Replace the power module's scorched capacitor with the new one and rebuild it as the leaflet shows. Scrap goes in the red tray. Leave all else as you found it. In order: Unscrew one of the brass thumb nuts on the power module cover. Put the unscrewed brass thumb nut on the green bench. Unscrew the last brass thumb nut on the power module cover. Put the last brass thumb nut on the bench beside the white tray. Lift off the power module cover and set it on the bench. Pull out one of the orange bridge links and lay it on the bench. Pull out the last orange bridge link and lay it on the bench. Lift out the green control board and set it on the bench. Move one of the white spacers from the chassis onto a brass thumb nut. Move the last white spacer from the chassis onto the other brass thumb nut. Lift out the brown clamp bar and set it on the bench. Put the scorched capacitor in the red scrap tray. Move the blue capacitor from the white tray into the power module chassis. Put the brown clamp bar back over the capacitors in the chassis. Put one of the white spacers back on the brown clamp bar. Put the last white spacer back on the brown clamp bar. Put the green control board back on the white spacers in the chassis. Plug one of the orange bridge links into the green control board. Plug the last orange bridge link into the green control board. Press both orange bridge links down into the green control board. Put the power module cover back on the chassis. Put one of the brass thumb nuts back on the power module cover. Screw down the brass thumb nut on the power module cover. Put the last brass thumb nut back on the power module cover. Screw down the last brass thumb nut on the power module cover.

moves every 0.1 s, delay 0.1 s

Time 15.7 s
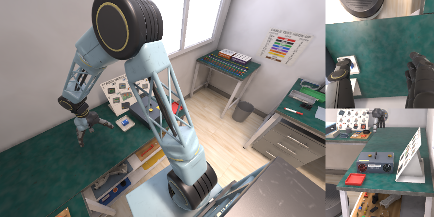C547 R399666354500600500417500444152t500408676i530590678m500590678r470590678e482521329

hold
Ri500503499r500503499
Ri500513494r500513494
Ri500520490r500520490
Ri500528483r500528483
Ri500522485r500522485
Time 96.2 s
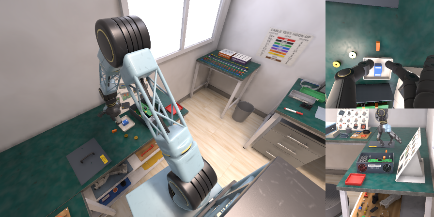C547 R415687400491600502428492569030t500472675i530623659m500525678r470625657e475531343

R538488540505500494500
R538492540505500494500
R539498541505500494500
R538501540505500495500
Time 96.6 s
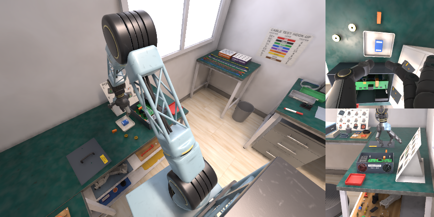C547 R431682417499600509427493568030t500472675i530623659m500525678r470625657e479531345

R534503536505500495500
R529503530505500495500
R523503523504500496500
R518503517503500497500
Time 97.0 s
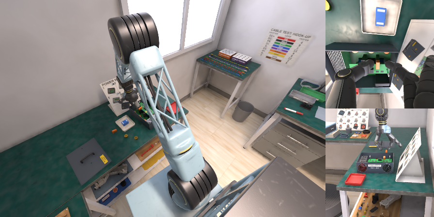C547 R445683432505599515427493568030t500472675i530623659m500525678r470625657e479533349

R510502510
R503501503
hold
hold
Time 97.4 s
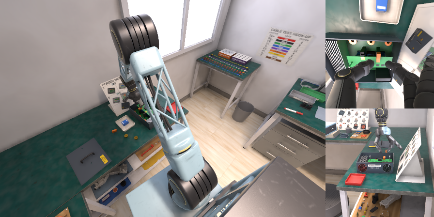C547 R449684435507598517427493568030t500472675i530623659m500525678r470625657e479534350

R500509500
R501519501
R502524502
R502521502
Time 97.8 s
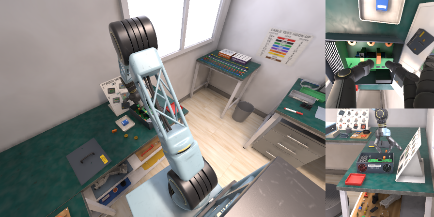C547 R449689436507598517427494568030t500472675i530623659m500525678r470625657e477537353

R501516501
R501512500
R501506500
hold
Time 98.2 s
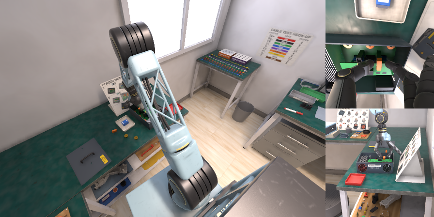C547 R449696436507598517427494568030t500472675i530623659m500525678r470625657e476540355

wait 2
Rt500503500i500502498m500498500
Rt500504500m500496500
hold
Rt500504500m500496500
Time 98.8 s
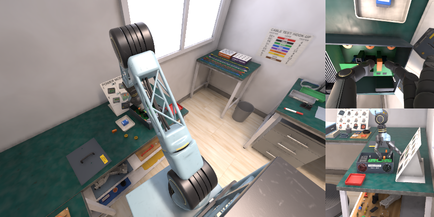C547 R449696436507598517427493568024t500475675i530622660m500522678r470625657e476540355

Rt500504500m500496500
Rt500504500m500496500
Rt500504500m500496500
Rt500504500m500496500
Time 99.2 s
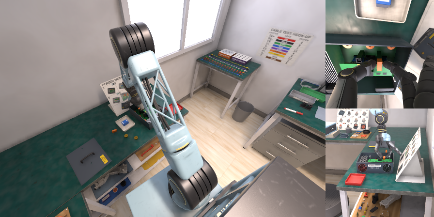C547 R449696436507598517427493568015t500479675i530622660m500518678r470625657e476540355

Rt500504500m500496500
Rt500504500m500496500
Rt500499500m500499500
Rt500505498i500501499m500492497r500497503
Rt500510496i500497502m500484493r500493506
Rt500514494i500493505m500479490r500493506
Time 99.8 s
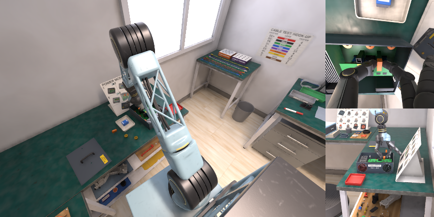C547 R449696436507598517427493568010t500481676i530621660m500515678r470624658e476540355

Ri500492506r500492506
Rt500513495i500495504m500480491r500492506
Ri500498501r500492506
Rr500492505
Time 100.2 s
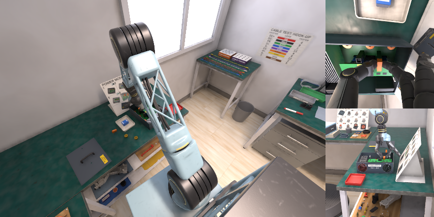C547 R449696436507598517427493568008t500483675i530609670m500514677r470614666e476540355

Rr500492505
R500497499i500502498r500492505
R500492499r500492505
R499487499
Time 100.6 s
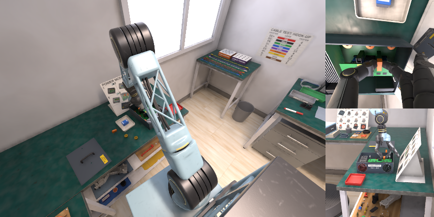C547 R450695436507598517427493568008t500483675i530603673m500514677r470605672e476539354

R499485500
R499489501
R500495500
hold
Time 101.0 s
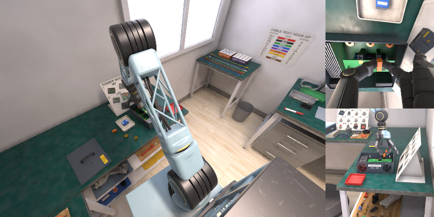C547 R449690436507598517427493568008t500483675i530602674m500514677r470600675e477537353

hold
R500488500
R498478497
R489476487499500501500
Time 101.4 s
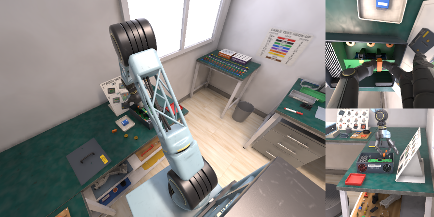C547 R449687436507598517427493568008t500483675i530602674m500514677r470600675e479535350

R478483476498500502500
R469492468497500503500
R464499462496500504500
R462502460495500504500
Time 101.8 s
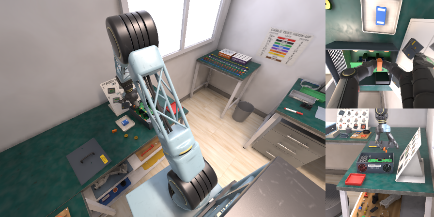C547 R441681427504599515427493568008t500483675i530602674m500514677r470600675e479531345

R461502459495500504500
R461503458495500504500
R462504459496500504500
R461505460496500504500
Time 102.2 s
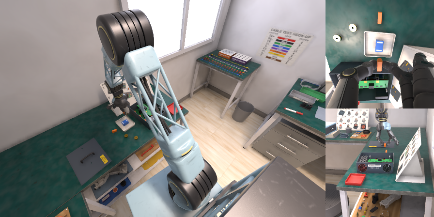C547 R422682407498600508427493568008t500483675i530602674m500514677r470600675e474530339

R460506460495500505500
R461509461495500505500
R464513463495500505500
R465519463496500504500
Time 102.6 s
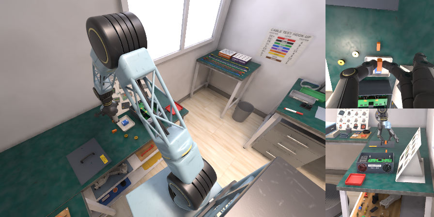C547 R406686389492600502428493569008t500483675i530602674m500514677r470600675e469532337

R467524464496500504500
R471528469496500505500
R476529477496500505500
R485531486496500504500
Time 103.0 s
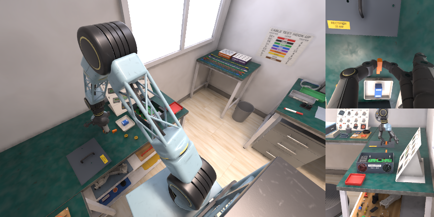C547 R392696375486599496428493569008t500483675i530602674m500514677r470600675e461538340

R492531492497500503500
R499525498
R501516501
R502508501
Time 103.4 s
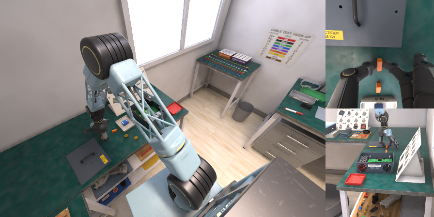C547 R389708372484598493428493570008t500483675i530602674m500514677r470600675e458545346

hold
R501501500
hold
Rt500510496i500505497m500485494
Rt500503499i500502499m500495498
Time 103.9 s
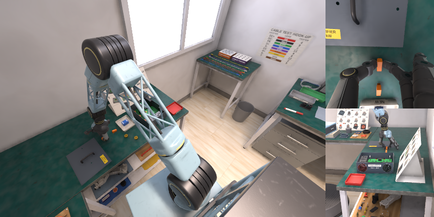C547 R389709372483598493429493570008t500483675i530602674m500514677r470600675e458545346

Rt500499500i500501500m500501500
hold
Rt500499500
Rt500499500i500498501m500500499
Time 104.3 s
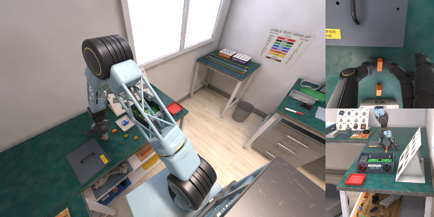C547 R389709372483598493429493570012t500482675i530602674m500516678r470600675e458545346

Rt500496500i500503499m500503500r500505497
Rt500492500i500510494m500508500r500511493
Rt500490500i500513491m500510500r500514491
Rt500494500i500515488m500507500r500515490
